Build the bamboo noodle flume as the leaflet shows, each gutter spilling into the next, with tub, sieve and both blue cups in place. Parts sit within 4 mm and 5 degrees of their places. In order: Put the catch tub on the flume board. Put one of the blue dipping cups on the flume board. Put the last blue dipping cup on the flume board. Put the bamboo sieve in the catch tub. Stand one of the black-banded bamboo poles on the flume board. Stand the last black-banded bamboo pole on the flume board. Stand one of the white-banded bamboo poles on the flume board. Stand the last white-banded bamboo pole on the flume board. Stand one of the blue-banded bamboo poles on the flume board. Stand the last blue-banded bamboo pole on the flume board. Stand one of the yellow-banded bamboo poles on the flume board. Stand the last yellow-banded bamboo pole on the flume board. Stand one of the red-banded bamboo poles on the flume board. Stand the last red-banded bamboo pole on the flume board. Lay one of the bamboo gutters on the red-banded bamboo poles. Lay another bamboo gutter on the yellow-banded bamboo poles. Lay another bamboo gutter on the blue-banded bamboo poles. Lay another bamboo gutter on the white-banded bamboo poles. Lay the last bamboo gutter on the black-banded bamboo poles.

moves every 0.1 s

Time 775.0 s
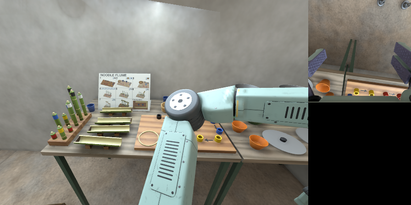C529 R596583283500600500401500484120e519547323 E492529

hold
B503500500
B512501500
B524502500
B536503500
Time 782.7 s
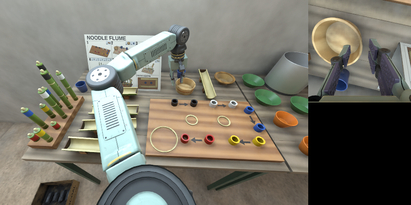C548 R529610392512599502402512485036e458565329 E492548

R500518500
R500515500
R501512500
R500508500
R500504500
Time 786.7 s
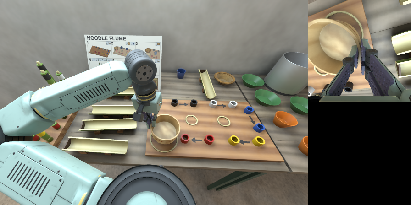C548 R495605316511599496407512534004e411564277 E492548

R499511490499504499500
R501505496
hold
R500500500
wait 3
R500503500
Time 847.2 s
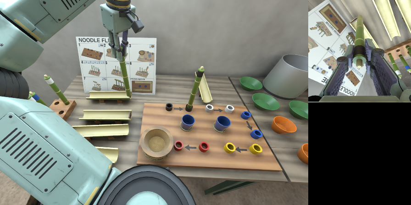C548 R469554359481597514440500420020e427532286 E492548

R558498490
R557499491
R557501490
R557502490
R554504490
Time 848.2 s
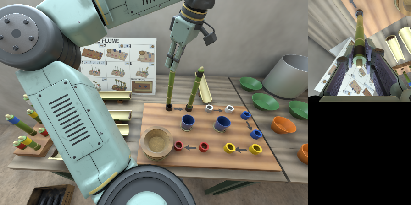C548 R515559351481597514440500420020e449524304 E492548

Re502507507
R501501500
hold
hold
R500504500
R500508500
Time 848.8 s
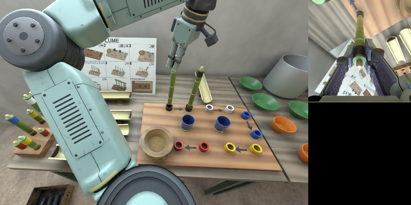C548 R516560351482597514440501420020e449526306 E492548

R500512500
R500514500500500499500
R500514500
R500514499
R500512500
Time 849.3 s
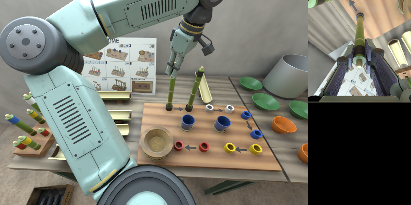C548 R516566351483597514440501420020e447529306 E492548

R500509500
R500506500
R500503500
hold
hold
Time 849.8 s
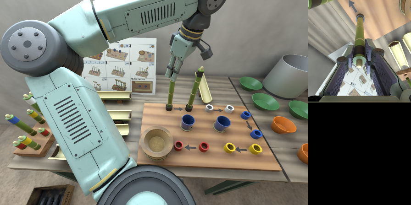C548 R516569351483597514440501420020e446530307 E492548

R500502500500500500520
hold
hold
hold
hold
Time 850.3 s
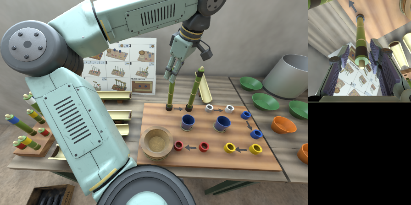C548 R516570351483597514440501420041e446530307 E492548

hold
hold
hold
hold
hold
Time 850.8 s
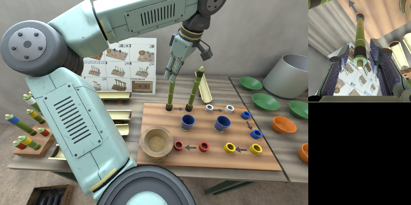C548 R516570351483597514440501420041e446530307 E492548

R500495500
R500488500
R500478500
R500470500
R498469500
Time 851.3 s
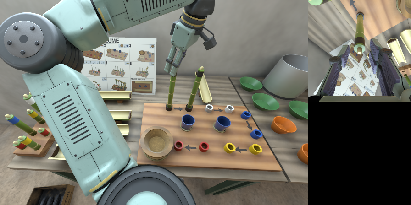C548 R516562351483597514440501420041e448527306 E492548

R494472501
R482478502
R469483502
R455493501499499499500
R447501498
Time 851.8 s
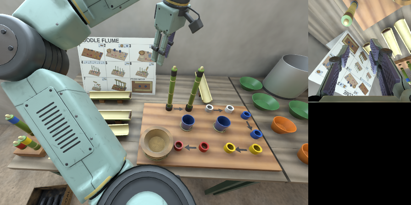C548 R501552352484598513441501419041e443526300 E492548

R445509495498500499500
R445513492498500499500
R445515490498500499500e464520468
R446514488499500499500e469509458
R444512487499500499500e472507454
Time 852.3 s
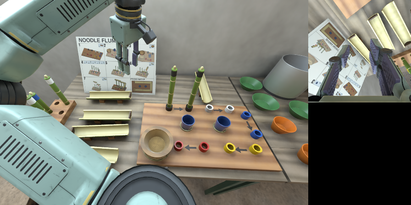C548 R473558346486598512441501420040e424535284 E492548

R445510488e479501452
R445508488499500500500e482505457
R446506488499500500500e487502459
R444504488e489502459
R444502488499499500500e491505465
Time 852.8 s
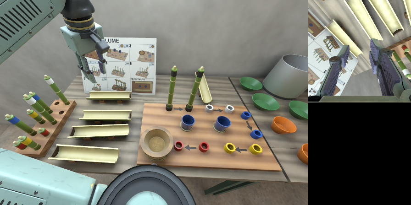C548 R444562340487599510440501420041e416537261 E492548

R444502488e492509472
R444501489499500499500e497501470
R444500488e499499472
R444500487e498503478
R444501489
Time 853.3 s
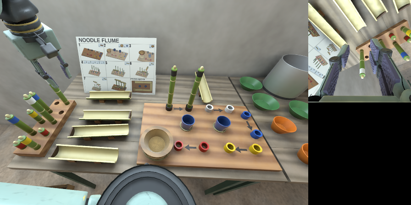C548 R416562333489599509441501420041e413540247 E492548

R443502490
R443502489499500500500
R447503489e502495491
R453506491499500500500e503493492
R461507492e501497496
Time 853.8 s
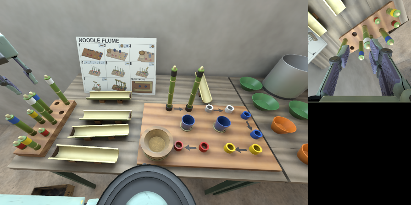C548 R389564328490599508440501420040e413541243 E492548

R474508496
R486507499500500500500
R495505500
R499502500
hold
hold
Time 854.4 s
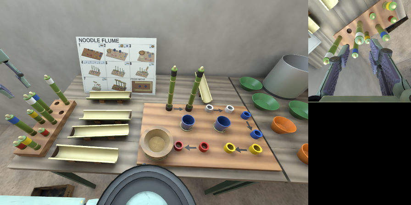C548 R383566327490599508440501420041e412542242 E492548

hold
R500505500
R500511500
R500520500
R500526500
R500527500
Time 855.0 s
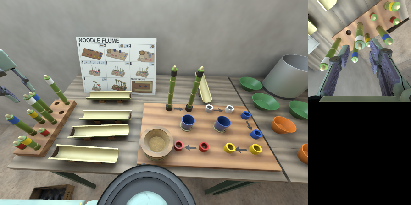C548 R383574327490599508440500420040e411546241 E492548

R500524500
R500519500
R500516500
R500510500
R501506500
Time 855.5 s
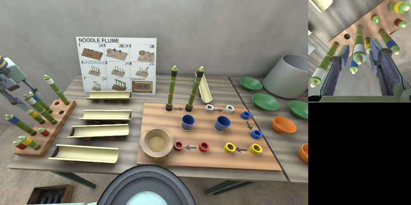C548 R383583327490599508440500420041e410551239 E492548

hold
R500501500
R499500500500499500460
hold
R500500500
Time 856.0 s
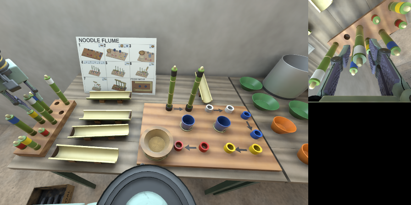C548 R383584327490599508441500419033e410551238 E492548

hold
hold
hold
hold
hold
